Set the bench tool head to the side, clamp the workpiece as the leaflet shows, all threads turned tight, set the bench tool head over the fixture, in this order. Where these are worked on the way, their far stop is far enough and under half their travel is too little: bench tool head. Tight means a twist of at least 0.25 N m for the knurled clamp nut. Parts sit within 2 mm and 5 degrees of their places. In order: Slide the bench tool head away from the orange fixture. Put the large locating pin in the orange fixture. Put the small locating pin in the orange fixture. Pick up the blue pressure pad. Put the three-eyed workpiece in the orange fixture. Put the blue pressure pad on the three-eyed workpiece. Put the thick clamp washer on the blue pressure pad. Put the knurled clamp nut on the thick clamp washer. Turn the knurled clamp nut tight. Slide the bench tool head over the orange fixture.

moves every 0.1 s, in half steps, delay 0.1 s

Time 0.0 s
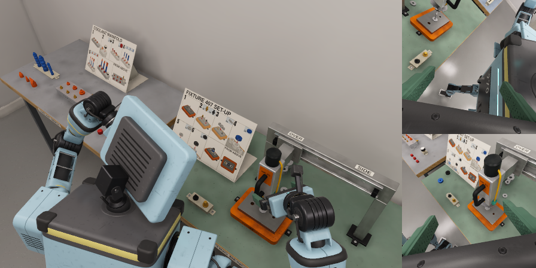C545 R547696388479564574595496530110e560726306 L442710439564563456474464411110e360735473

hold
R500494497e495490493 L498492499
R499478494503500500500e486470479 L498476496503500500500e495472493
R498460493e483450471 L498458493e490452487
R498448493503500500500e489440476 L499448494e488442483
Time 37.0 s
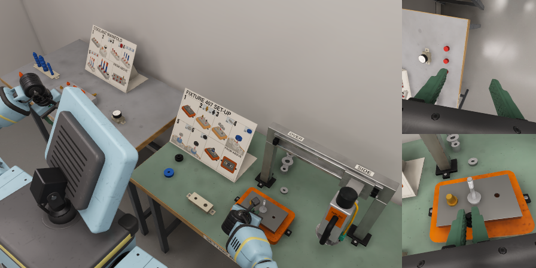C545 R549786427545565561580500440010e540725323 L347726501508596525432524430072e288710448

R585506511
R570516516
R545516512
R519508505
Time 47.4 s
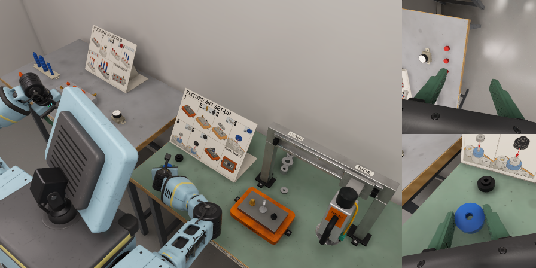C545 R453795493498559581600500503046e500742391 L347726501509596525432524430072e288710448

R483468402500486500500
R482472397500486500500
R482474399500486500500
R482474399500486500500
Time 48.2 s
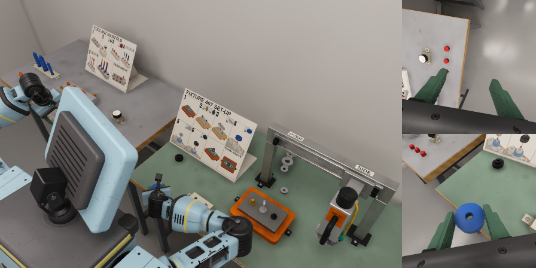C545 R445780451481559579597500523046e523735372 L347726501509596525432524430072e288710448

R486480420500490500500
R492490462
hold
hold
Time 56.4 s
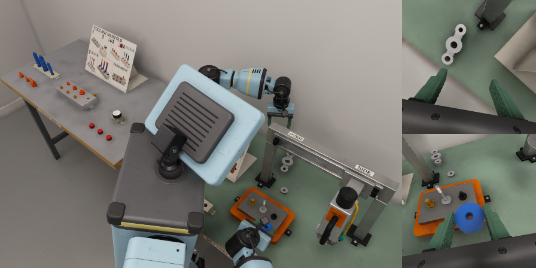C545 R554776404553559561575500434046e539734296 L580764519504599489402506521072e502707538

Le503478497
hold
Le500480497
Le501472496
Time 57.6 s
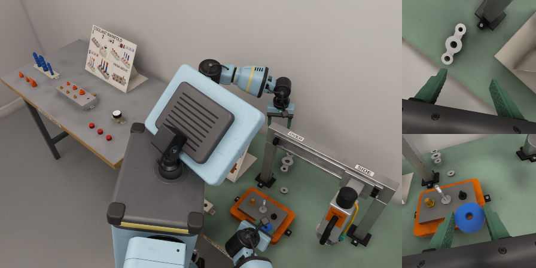C545 R554776404554558561575500434046e539734296 L580765519504599488402506521072e502699537

L535572475495500506500e553526480
L535572475495500506500e555532477
L534568474495500506500e551538476
L531570474496500504500e550540475
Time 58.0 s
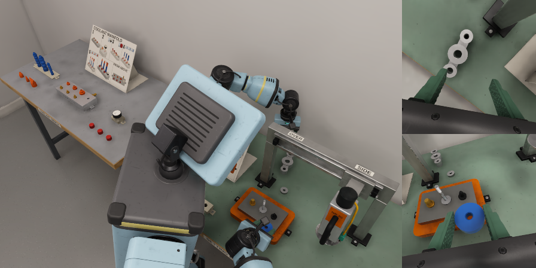C545 R554776404554559561575500434046e540734296 L588780513498599485402501521072e514703532

L526562477497500503500
L520552480
L517548483
L516544485
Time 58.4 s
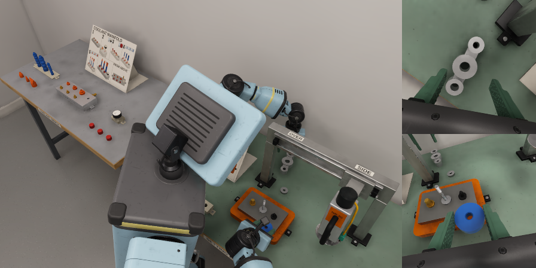C545 R554776404554559561575500434046e540734296 L593794509496598483402499521072e523710527

L511526491
L503508497
hold
hold
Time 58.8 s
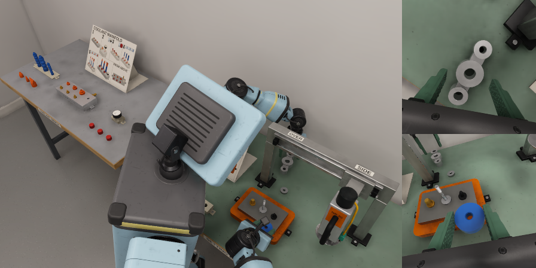C545 R554776404553558561575500434046e540734296 L595798507496598483402499521072e527713524

hold
hold
Le503492497
Le505482494
Le508478491
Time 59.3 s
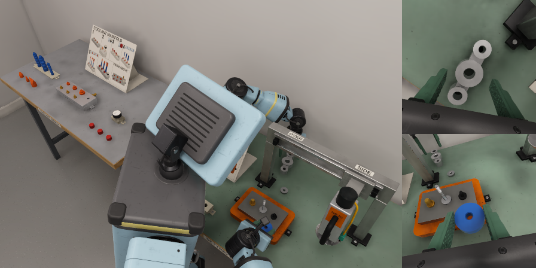C545 R554776404553559561575500434046e540734296 L594798507496599483402499521072e527713524

Le509478490
Le509476490
Le511478488
L500500500
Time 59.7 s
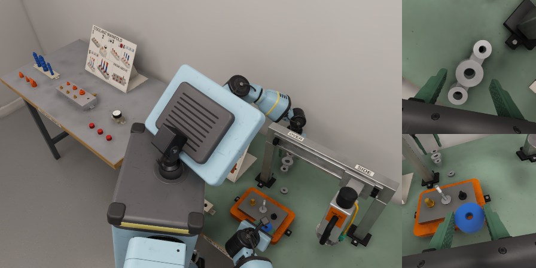C545 R554776404553559561575500434046e540734296 L595798507496599483402500521072e529708522

Le503488494
L497502500500500500500
L500500500
hold
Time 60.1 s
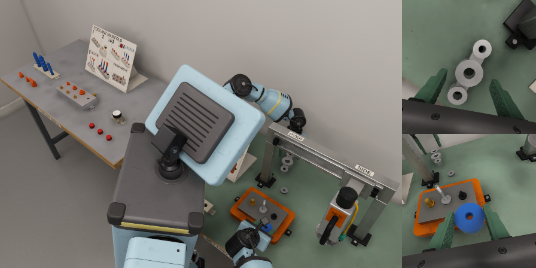C545 R554776404553559561575500434046e539734296 L594798507496599483402500521072e530705521

hold
L498520496500498500500
L498538493e501530501
L498540496e500536503
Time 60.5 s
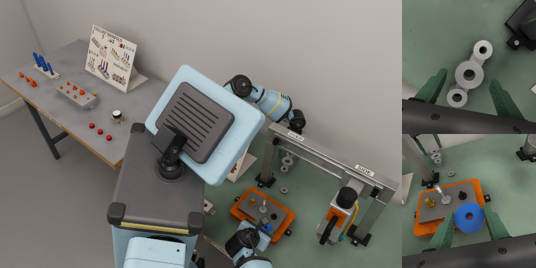C545 R554776404554558561575500434046e539734296 L594801506496599483402500520072e530706521

L497532500e499526501
L500526500e501522499
L500526500e501520499
L500518500
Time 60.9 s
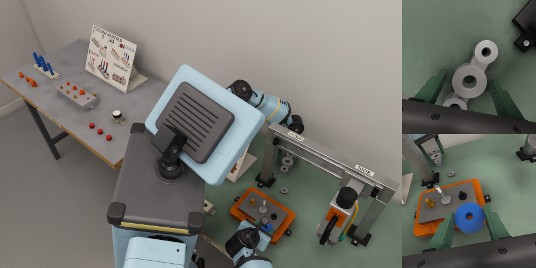C545 R554776404554558561575500434046e539734296 L594808506496599483402500520072e531713521

hold
hold
hold
hold
hold
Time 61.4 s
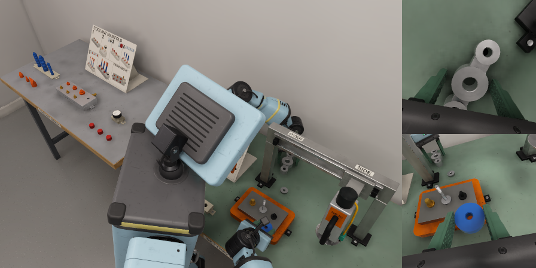C545 R554776404554558561575500434046e540734296 L594810506496599483402500520072e531714520

L500500500500500500460
L500500500500500500460
L500500500500500500460
L500500500500500500490
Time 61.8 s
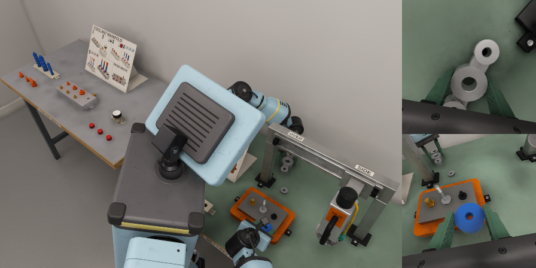C545 R554776404554559561575500434046e540734296 L594810506496599483402500520054e531714520

L500500500500500500490
L500500500500500500490
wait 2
L500486500
L499464501e480494517
L493438507e465492530
L484422518501498499500
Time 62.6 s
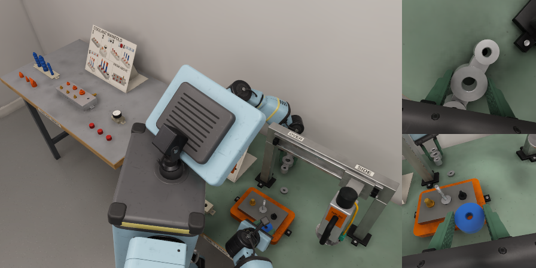C545 R554776404553559561575500434046e540734296 L594806506496599483402500520054e529714522

L469416529501496499500
L454414539503496500500e429480546
L444418544504494501500
L446416546506494500500
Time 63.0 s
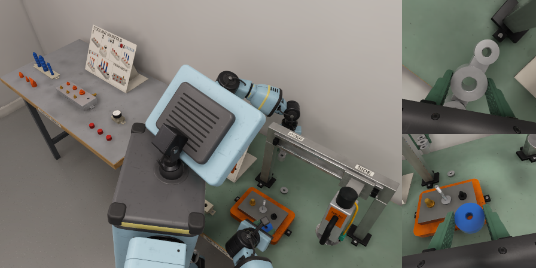C545 R554776404553558561575500434046e539734296 L588788512498599485402501518054e517709531

L450410541504492501500
L455400532504488501500
L462394525503484500500
L469388520503482500500
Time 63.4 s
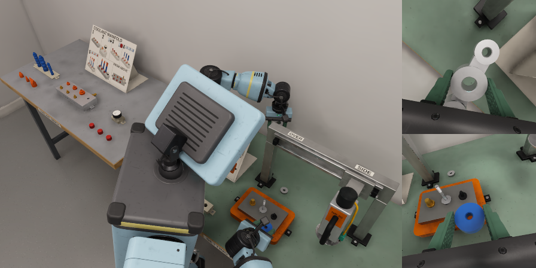C545 R554776404553558561575500434046e539734296 L576769521499599489401500511054e501707539

L468386515503480503500
L464388508503478503500
L449400492501476501500
L430418470500470500500
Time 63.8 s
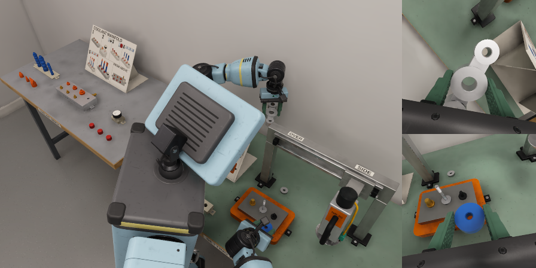C545 R554776404553559561575500434046e539734296 L569744525501600491400500495054e494705541

L417440452497466500500
L411458437497466500500
L416478423497466500500
L428494409496464502500
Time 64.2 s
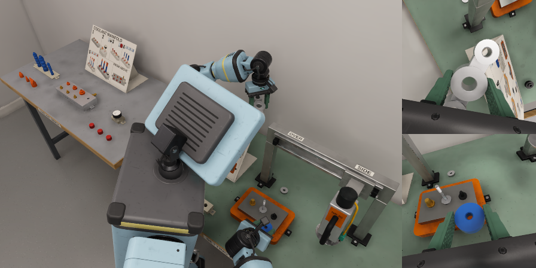C545 R554776404553558561575500434046e539734296 L552730515504599491404501471054e484709543

L442508400494462500500
L451516392494462500500
L468520391494464500500
L493522394496470499500
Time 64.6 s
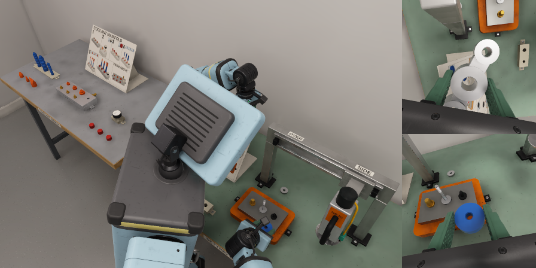C545 R554776404553559561575500434046e539734296 L538731494508599490417501445054e481711543

L511524397496474499500e560448487
Re500500500 L524524401494476500500e571436478
L521516425496482499500
L509510463
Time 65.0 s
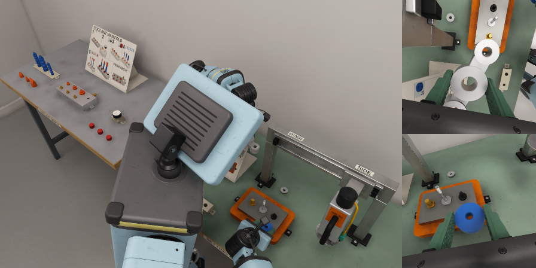C545 R554775404554558561575500434046e539733296 L540736472512599490430501428054e493700540

L501496490499498499500
hold
hold
R501500499 L504500498
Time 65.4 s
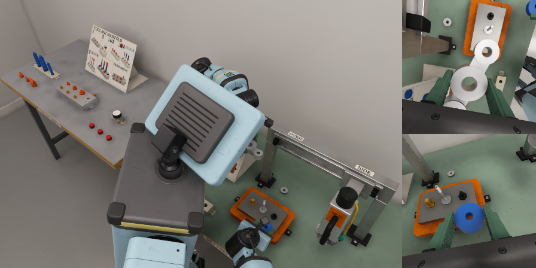C545 R554776404554559561575500434046e539734296 L541737468513599490433501426054e496698539

R503500497 L505500497 B499500502
R504500493500502500500 L508498494500502500500 B498500505
R504500490500504500500 L510498492 B497500507
R505500488500504500500 L514498491500504500500 B497500508
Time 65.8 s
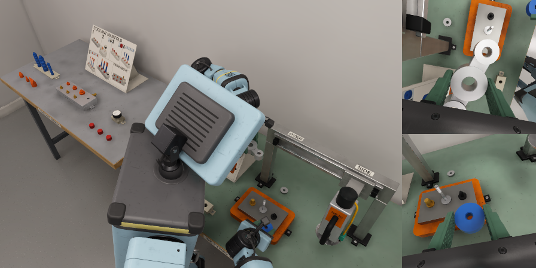C545 R554776404553559561575500434046e539734296 L541738468512599490433500426054e496697539

R509500487500504500500 L516498488 B496500510
R512500484500504500500 L522498485500504500500 B495500512
R511498483500506500500 L524498484500506500500 B495500514
R511498480500506500500 L525498483500508500500 B494500516
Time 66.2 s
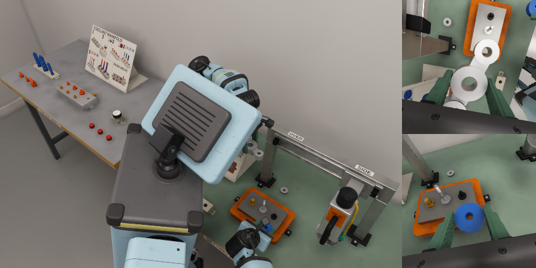C545 R554776404553559561575500434046e540733295 L541738467512599490433500425054e494695538

R514500477500508500500 L530498481500508500500 B493500518
R516500476500508500500 L531498478500508500500 B493501519
R516500473500508500500 L533496477500508500500e530474482 B493501520
R518500472500508500500 L536498477500508500500e533478480 B492500521
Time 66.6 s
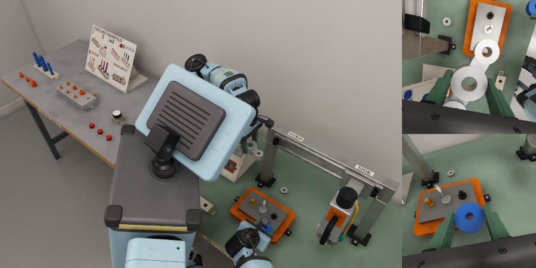C545 R554776404553559561575500434046e540733296 L541738467512599490433500426054e491691536

R518500473500508500500 L537498475499508499500e535484479 B492500521
R518498471500510500500 L537496473499508498500 B492500522
R518502469500510500500 L539500475500508500500 B491500523
R520500471499510498500 L539498476500510500500 B491500524
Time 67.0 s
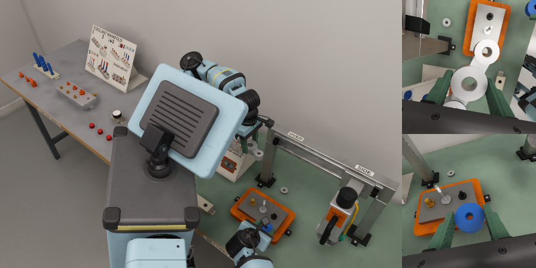C545 R554776404553559561575500434046e541732296 L541738467512599489433500426054e486687533

R518500471500510500500 L537498473500510500500 B491500523
R518500471500508500500 L538498474500508500500 B491500523
R520500470500508500500 L538498475502508499500 B491501523
R519500472500510500500 L538498474499510498500 B492501523
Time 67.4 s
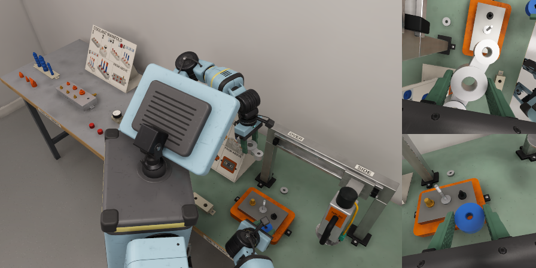C545 R554776404553559561575500434046e542731296 L541738468511599490433500426054e482685529

R518500473500510500500 L536498475499510498500 B492500522
R516500473500508500500 L535498477500508500500 B492500520
R515500474500506500500 L533498477500506500500 B493500519
R514500477500506500500 L532496479500506500500 B493500518
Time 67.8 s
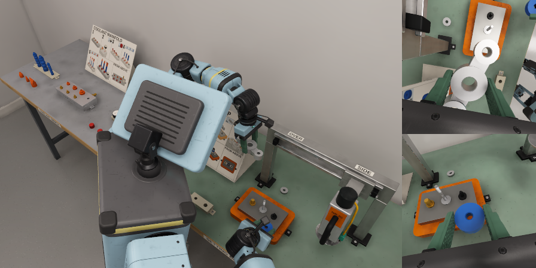C545 R554776404553559561575500434046e542730297 L541738468512599489433500426054e478684525

R516500479500508500500 L529498483500506500500e527494479 B493500517
R513500479500508500500 L525498484500506500500e521490481 B494500516
R511500483 L522498486499506498500 B495500514
R509500486500504500500 L520498487501506497500 B496500512
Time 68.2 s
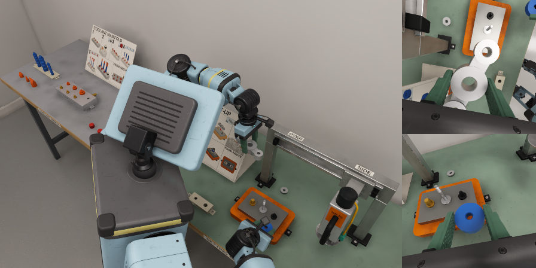C545 R554776404553559561575500434046e543730297 L541738468512599489434500425054e474682522

R509500486 L517500489500504500500 B496500510
R506500490500504500500 L513498491 B497500508
R504500494 L508498494500502500500 B498500505
R503500496 L505498497 B499500503
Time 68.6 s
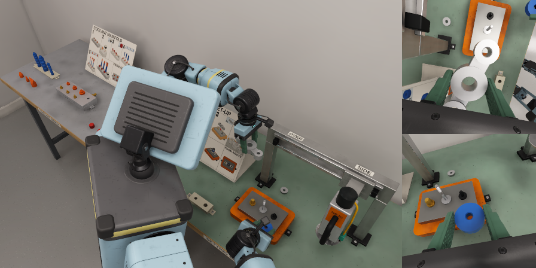C545 R554776404553559561575500434046e543729297 L541738468512599489434500425054e472682519

hold
L502498499
hold
hold
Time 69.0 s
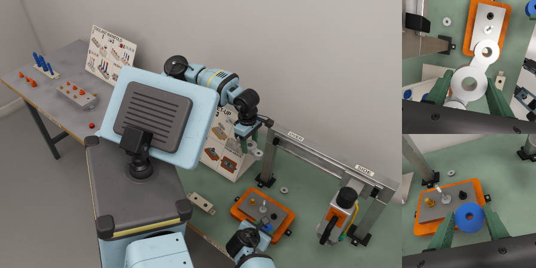C545 R554776404553559561576500434046e543729297 L541738468512599490433500425054e472682519

hold
L499526461500492500500
L495554420499484498500
L494568405499480498500
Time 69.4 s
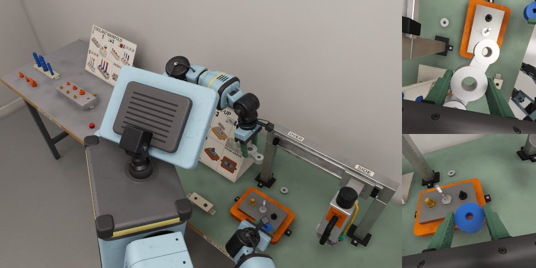C545 R554776405553559561576500434046e543729297 L541742462513599490437500422054e474682518

L498566408499480498500
L502570417500482500500
L508572425498484501500e557514443
L514576433498484501500
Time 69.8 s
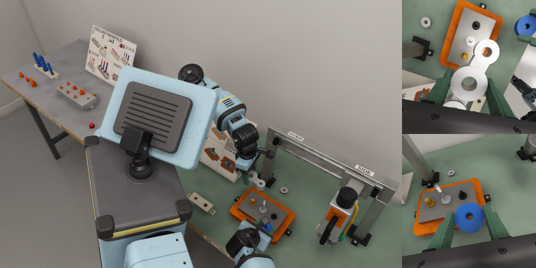C545 R554776404553559561575500434046e543729297 L541758442514599492449500414054e486685508

L516576441499484498500
L514572460
L510560480
L506534495500500500500
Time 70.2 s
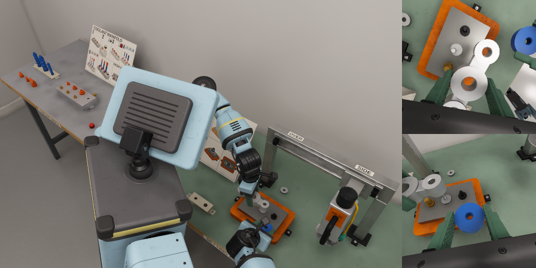C545 R554776404553559561575500434046e543729297 L544774431515599492456500410054e497691497

hold
hold
hold
L517500507500498500500
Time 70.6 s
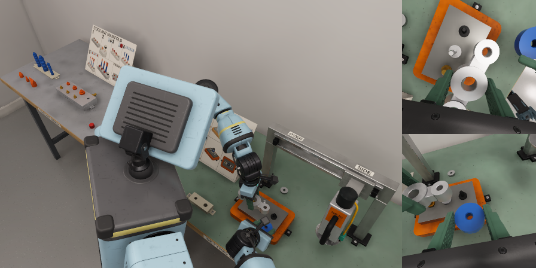C545 R554776404553559561576500434046e543729297 L544777431515599492456500410054e498694496

L534502515
L539502517500498500500
L538502515
L535510512500498500500
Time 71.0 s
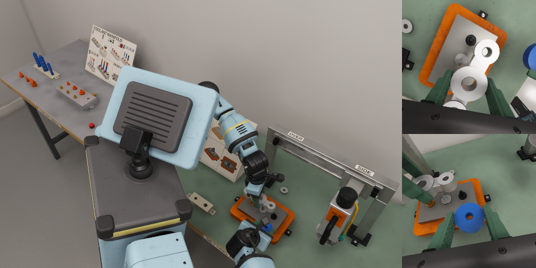C545 R554776404553559561575500434046e543729297 L551778434515599493458500409054e499696495

L528522511
L517536507
L506546504
L500542500e507518492
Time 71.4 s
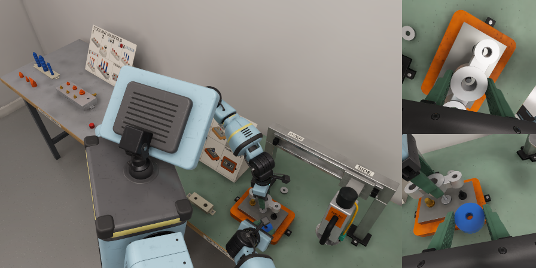C545 R554776404553559561576500434046e543729297 L556784436515599493458500409054e501701494

L500530500
L500514500
hold
hold
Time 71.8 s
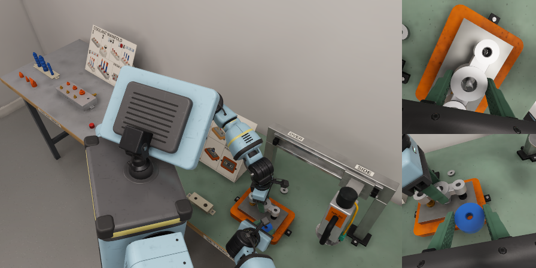C545 R554776404553559561576500434046e543729297 L556790436515599493458500409054e502704493

hold
L500502500
L500508500
L500510500
L500510500
L499510498499498498500
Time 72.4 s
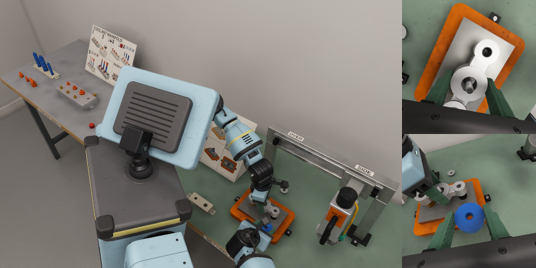C545 R554776404553559561576500434046e543729297 L556792436515599493458500409054e502705493

L499510498
L500508500500500500500
L500508500
L499508498
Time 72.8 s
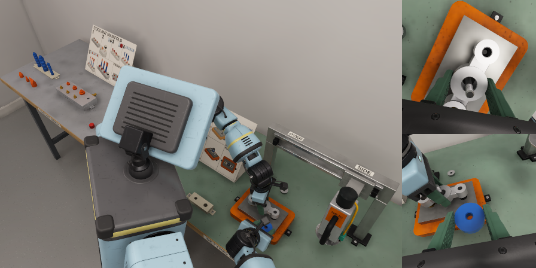C545 R554776404553559561576500434046e543729297 L556794436516598493459500409054e502707492

L500510500
L500510500
L500508500
hold
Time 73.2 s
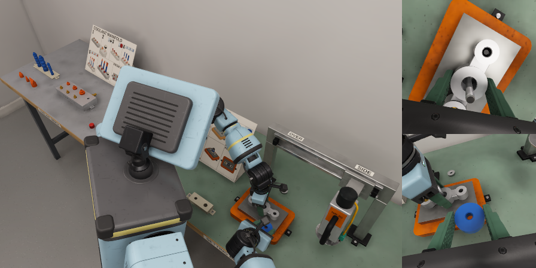C545 R554776404553559561576500434046e543729297 L556797436516598493459500409054e503708492

L499506498
hold
L500498500
hold
hold
